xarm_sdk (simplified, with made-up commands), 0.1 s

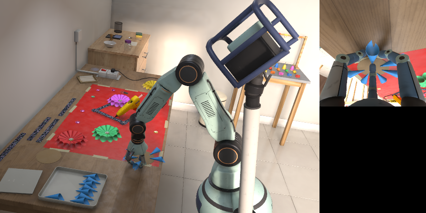R 346 -101 772, -6 -20 -98, 70 -71 10, 35, tips 0 -25 148, 20 12 146, -25 14 147. Base. Camera 218 1137 1722, 4 -89 -45, -99 -11 13
arm.set_servo_cartesian([346.0, -100.7, 772.2, 174.0, 10.6, 43.5])
arm.set_gripper_position(210)
arm.move_thumb(0.0, -25.2, 148.2)
arm.move_index(19.7, 12.2, 145.7)
arm.move_middle(-24.7, 14.1, 146.6)
base.move(0.0, 0.0, 0.0)

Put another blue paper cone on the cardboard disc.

arm.set_servo_cartesian([345.9, -100.3, 785.9, 173.7, 10.6, 43.8])
arm.set_gripper_position(229)
arm.move_thumb(0.0, -28.3, 147.8)
arm.move_index(21.8, 13.4, 145.8)
arm.move_middle(-23.1, 13.6, 146.6)
